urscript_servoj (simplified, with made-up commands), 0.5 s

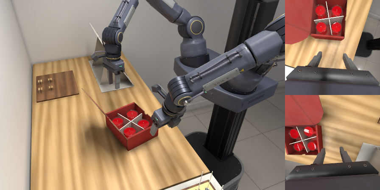R joints 13 45 26 90 -44 53 26, 537 -167 157, 8 7 -99, 13 -99 -6, 48. L joints 25 45 29 95 -28 47 -70, 505 171 135, 2 -34 -94, -100 -6 0, 70. Torso joints 580. Base. Camera 895 666 726, -43 -70 -58, -85 52 0
right: servoj([0.2243, 0.7812, 0.4453, 1.5774, -0.7686, 0.9292, 0.4587])
right: rq_move(144)
left: servoj([0.4387, 0.7824, 0.5111, 1.6531, -0.4946, 0.8169, -1.2300])
left: rq_move(93)
set_torso([0.580])
set_base([0.000, 0.000, 0.0000])

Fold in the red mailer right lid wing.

right: servoj([0.3135, 0.8137, 0.5789, 1.4993, -0.7924, 0.9868, 0.0556])
right: rq_move(154)
left: servoj([0.3968, 0.8362, 0.5967, 1.4331, -0.4359, 0.8814, -1.2925])
left: rq_move(82)
set_base([0.000, 0.000, -0.0001])
